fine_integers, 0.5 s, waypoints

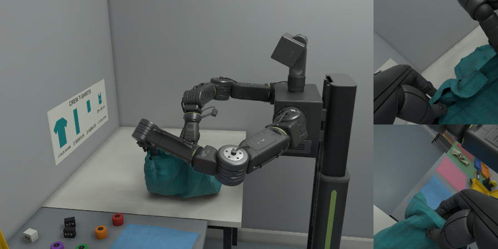R 406 252 225, 0 -5 -100, -2 100 -5, 1, tips 15 36 102, 19 51 105, 4 49 105, -11 46 103, -23 47 91. L 551 262 225, 8 -31 -95, -23 92 -31, 0, tips 15 -34 104, 19 -46 107, 2 -40 105, -11 -39 102, -23 -40 91. Base. Camera 143 1424 775, 22 -91 -34, -97 -23 -3
40606,25155,22486,-354,31376,-780,103,1452,3640,10235,1919,5070,10471,427,4936,10543,-1102,4634,10280,-2341,4676,9149,55105,26165,22460,-3798,30413,-4907,0,1499,-3425,10372,1870,-4644,10673,169,-4032,10511,-1072,-3857,10221,-2272,-4020,9122,0,0,0

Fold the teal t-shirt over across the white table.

40844,17399,23689,-110,31402,-794,0,1645,6218,8727,1716,3521,9824,426,3852,10044,-1074,4534,10207,-2317,4697,9143,55365,18253,23671,-4328,30530,-3789,27,1768,-6460,8662,1600,-2274,9534,451,-3170,9996,-1071,-3876,10222,-2267,-4026,9122,0,-1,4
